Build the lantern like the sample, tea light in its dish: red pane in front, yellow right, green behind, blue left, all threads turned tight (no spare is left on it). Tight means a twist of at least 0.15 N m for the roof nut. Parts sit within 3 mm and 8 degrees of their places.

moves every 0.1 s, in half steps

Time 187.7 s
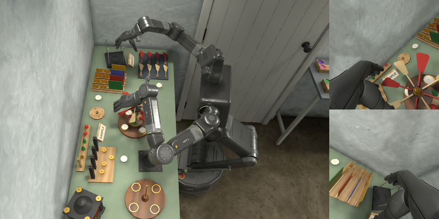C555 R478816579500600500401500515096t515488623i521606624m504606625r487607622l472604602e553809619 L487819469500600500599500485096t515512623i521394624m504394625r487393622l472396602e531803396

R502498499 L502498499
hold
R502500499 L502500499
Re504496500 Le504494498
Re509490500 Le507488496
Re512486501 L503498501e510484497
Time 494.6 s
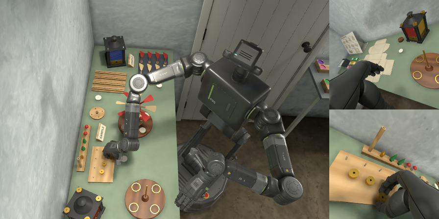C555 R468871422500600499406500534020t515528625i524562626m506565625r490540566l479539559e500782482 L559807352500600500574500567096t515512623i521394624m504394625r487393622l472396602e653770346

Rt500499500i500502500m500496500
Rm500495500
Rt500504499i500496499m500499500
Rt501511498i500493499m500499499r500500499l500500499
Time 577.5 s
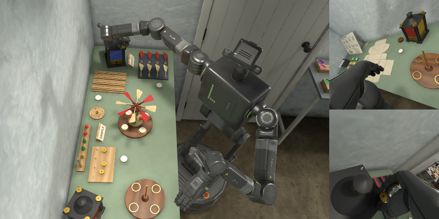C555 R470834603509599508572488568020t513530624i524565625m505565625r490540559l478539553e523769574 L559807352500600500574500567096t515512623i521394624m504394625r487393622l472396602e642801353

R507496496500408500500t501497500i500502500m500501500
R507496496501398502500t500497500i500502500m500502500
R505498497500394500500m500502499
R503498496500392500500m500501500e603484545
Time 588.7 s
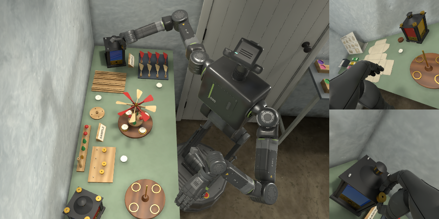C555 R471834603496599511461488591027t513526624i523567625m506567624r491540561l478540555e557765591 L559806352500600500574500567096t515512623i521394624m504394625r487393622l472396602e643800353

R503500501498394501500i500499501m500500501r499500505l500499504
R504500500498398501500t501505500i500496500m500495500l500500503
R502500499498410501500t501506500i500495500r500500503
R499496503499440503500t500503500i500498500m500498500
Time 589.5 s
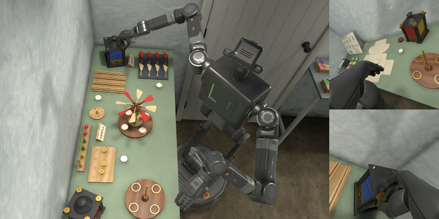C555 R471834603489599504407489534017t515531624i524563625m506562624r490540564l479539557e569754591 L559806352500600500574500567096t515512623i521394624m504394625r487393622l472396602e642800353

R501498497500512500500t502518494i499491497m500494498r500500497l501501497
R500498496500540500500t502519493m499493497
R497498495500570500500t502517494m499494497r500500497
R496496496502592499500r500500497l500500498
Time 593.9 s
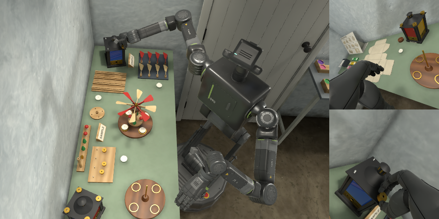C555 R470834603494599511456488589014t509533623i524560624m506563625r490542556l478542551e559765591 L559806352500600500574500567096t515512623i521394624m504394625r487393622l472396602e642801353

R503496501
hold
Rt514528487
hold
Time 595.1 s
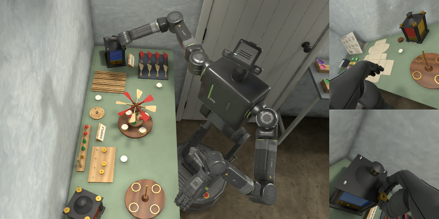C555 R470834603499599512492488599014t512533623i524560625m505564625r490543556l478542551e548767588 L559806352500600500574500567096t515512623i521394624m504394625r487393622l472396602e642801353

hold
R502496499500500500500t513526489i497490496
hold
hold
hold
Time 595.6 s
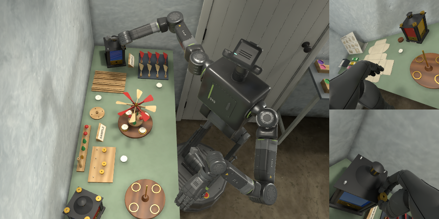C555 R470834603499599512491488599015t512533623i523560625m505564625r490543556l478542551e548767588 L559806352500600500574500567096t515512623i521394624m504394625r487393622l472396602e642801353

R501498497500500500500
hold
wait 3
R503496501t507514496i499495498m500492497
R505496502t500499500i500499500m500499500
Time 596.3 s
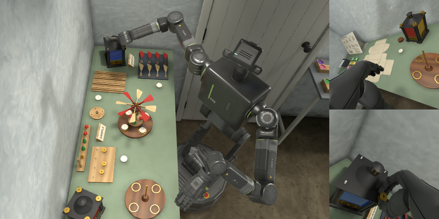C555 R470834603498599511490489599015t512532623i524560625m505564625r490543556l478542551e548767588 L559806352500600500574500567096t515512623i521394624m504394625r487393622l472396602e642801353

Ri500501500m500501500
R504498500t500499500i500502500m500502500
Rt501499500i499503500m500502500
Rt501498500i499503500m500503500
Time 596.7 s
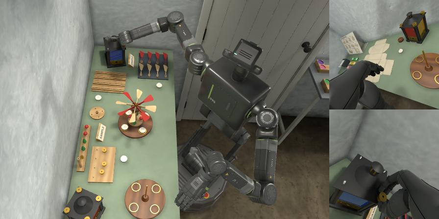C555 R470834603499599511491488599021t512529623i524564625m505567626r490543556l478542551e548767588 L559806352500600500574500567096t515512623i521394624m504394625r487393622l472396602e642801353

Rt502493500i499507500m500505500r500500503l501498502
Rt503492501i500508500m501504500r500499504l501497503
Rt502495501i500505501l500498505
R501494497r500498506
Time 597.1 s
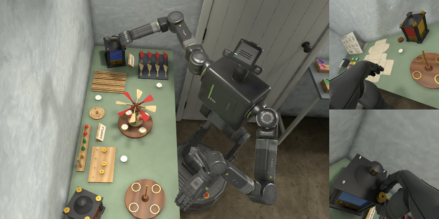C555 R471834603499599511491488599034t515522624i523571626m506571626r490542560l478539555e548767588 L559806352500600500574500567096t515512623i521394624m504394625r487393622l472396602e642801353

R501476497l500500502
R499456494t500499500i500501500m500501500r500499505l501500502
R494442470r500500502
R487442442500496500500r500500502l501500502
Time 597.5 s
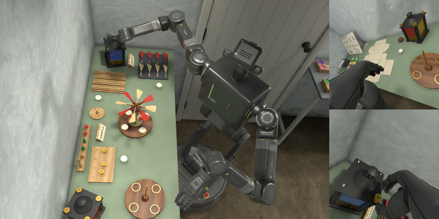C555 R470826600498599511491489599035t515522624i523572626m506572626r490540565l479539557e549766588 L559806353500600500574500567096t515512623i521394624m504394625r487393622l472396602e642801353

R479462412499486498500l500500502
R472486395499474498500
R472506386499472498500
R471514385497474499500
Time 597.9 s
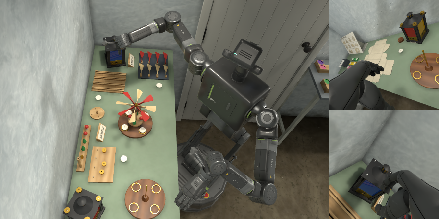C555 R465823579498599511475489596036t515522624i523572626m506572626r490540566l478539559e543765586 L559806352500600500574500567096t515512623i521394624m504394625r487393622l472396602e642801353

R473518384497476499500e448514477
R471518385497476499500
R472518386497476499500
R474520386497476499500
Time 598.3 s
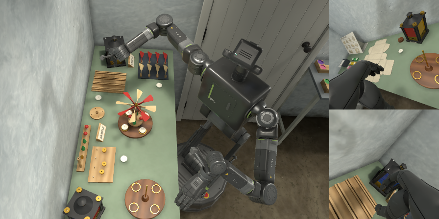C555 R459828556497600508459491591036t515522624i523572626m506572626r490540566l478539559e532767580 L559806352500600500574500567096t515512623i521394624m504394625r487393622l472396602e642801353

R476520385497476499500
R479518386497478499500
R481518386497478499500
R482518388497478499500
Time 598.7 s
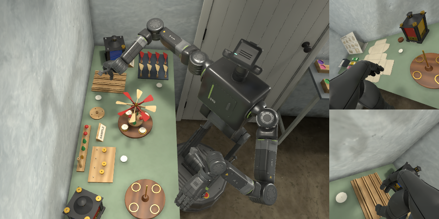C555 R454832533496600506445493584036t515522624i523572626m506572626r490540566l478539559e519768571 L559807352500600500574500567096t515512623i521394624m504394625r487393622l472396602e642801353

R486518386497476499500
R488518386497476499500
R491518384497476499500
R494518385497478499500
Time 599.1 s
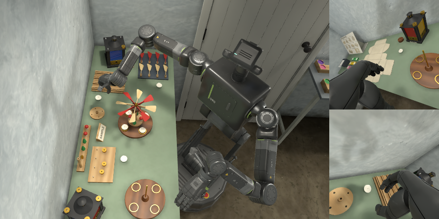C555 R452836510497600504432494574036t515522624i523572626m506572626r490540566l478539559e509770558 L559807352500600500574500567096t515512623i521394624m504394625r487393622l472396602e642801353

R496518384497476499500
R497518383497476499500e458506425
R501518386499476498500
R505518384500476500500
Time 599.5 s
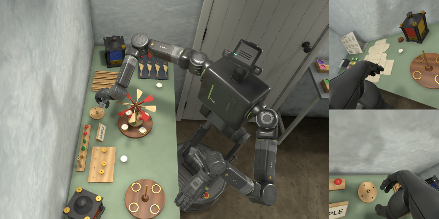C555 R451841486497600503421496561036t515522624i523572626m506572626r490540566l478539559e500772543 L559807352500600500574500567096t515512623i521394624m504394625r487393622l472396602e642801353

R509518384499478498500
R509518384497478499500
R513518386497478499500
R513518388497476499500e486514413
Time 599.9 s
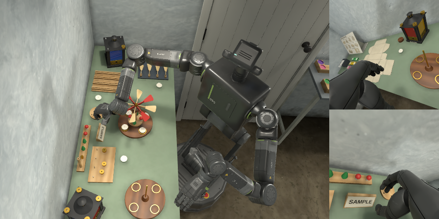C555 R453845463498600502412497548036t515522624i523572626m506572626r490540566l478539559e495776526 L559807352500600500574500567096t515512623i521394624m504394625r487393622l472396602e642801353

R516518385497476499500e490510413
R515518387499478498500
R517520386499476498500
R515520387497476499500
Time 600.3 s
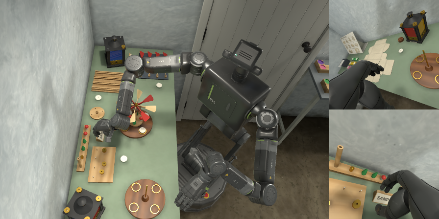C555 R456850439499600501406499533036t515522624i523572626m506572626r490540566l478539559e494779508 L559807352500600500574500567096t515512623i521394624m504394625r487393622l472396602e642801353

R515524387497474499500
R514528390497474499500e517518413
R514536403497478499500e521520416
R513542418498484501500
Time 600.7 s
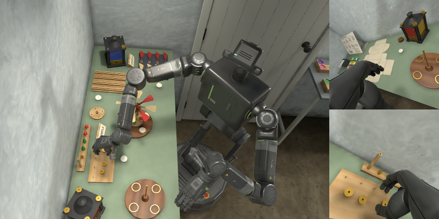C555 R458856418501600500402501517036t515522624i523572626m506572626r490540566l478539559e497783490 L559807352500600500574500567096t515512623i521394624m504394625r487393622l472396602e642801353

R509544446500492500500
R504536473
R501522493
R500506500
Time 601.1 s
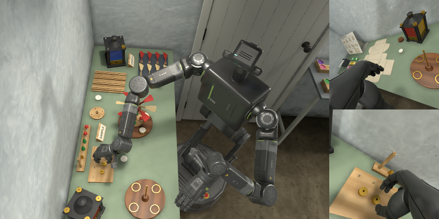C555 R459863412501600500401501515036t515522624i523572626m506572626r490540566l478539559e501788482 L559807352500600500574500567096t515512623i521394624m504394625r487393622l472396602e642801353

hold
hold
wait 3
R503498505
hold
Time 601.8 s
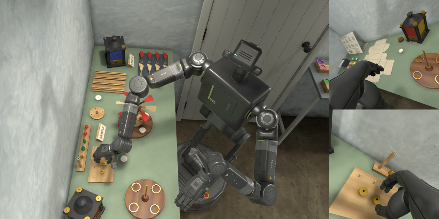C555 R459863412501600500401501515036t515522624i523572626m506572626r490540566l478539559e501788482 L559807352500600500574500567096t515512623i521394624m504394625r487393622l472396602e642801353

hold
hold
R500510504
R500522504
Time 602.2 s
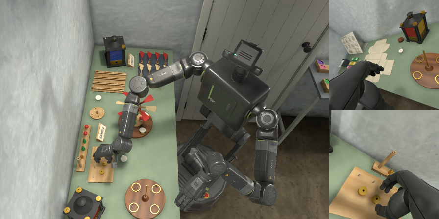C555 R459865413501600500401501515036t515522624i523572626m506572626r490540566l478539559e501788482 L559807352500600500574500567096t515512623i521394624m504394625r487393622l472396602e642801353

R499528503
R501524502499500503500t500503500i500496500m500497500
R501522502t500505500i500494500m500494500
R501520502i500493500
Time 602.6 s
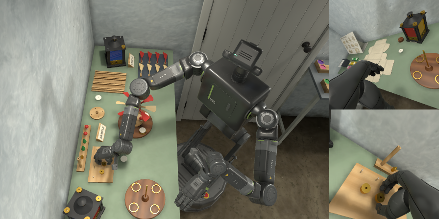C555 R459870413500600500401500515028t515525624i523568626m506568626r490540566l478539559e502791481 L559807352500600500574500567096t515512623i521394624m504394625r487393622l472396602e642801353

R501512502t500505500i500493500m500494500
Rt500504500i500493500m500494500
Rt500504500i500493500m500494500
Rt501500500i500498500m500494500
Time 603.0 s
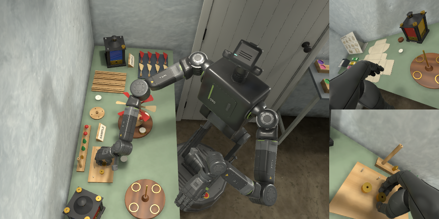C555 R459871413500600500401500515019t514527625i524561626m506562626r490540566l478539559e503793481 L559807352500600500574500567096t515512623i521394624m504394625r487393622l472396602e642801353

Ri500499499m500497500
Rt501507498i500495498m500498498r500500499
Rt500513497i499493498m500497498r500500497l501501498
Rt500512497
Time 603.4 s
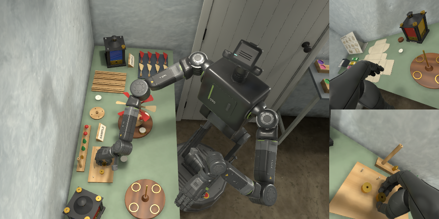C555 R459871413500600500401500515018t515528624i524561626m506560625r490540565l479539558e503793481 L559807352500600500574500567096t515512623i521394624m504394625r487393622l472396602e642801353

Rr500500497l501501497
R501492502t501510498r500500497
R501482502i499493498r500500497l500500498
R499468503r500500497l500500498
